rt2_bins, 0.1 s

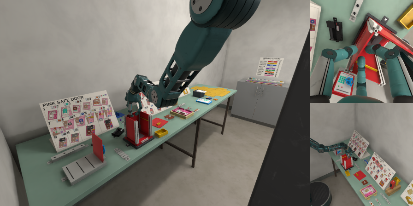R 634 -101 173, 6 1 -100, -99 -11 -7, 20, tips 0 -18 152, 16 9 152, -15 9 152. Base. Camera -96 319 559, 72 -60 -35, -63 -77 1

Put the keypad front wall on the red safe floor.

0 126 137 135 127 129 144 206 128 126 128 129 128 128 126 129 128 128 128 128
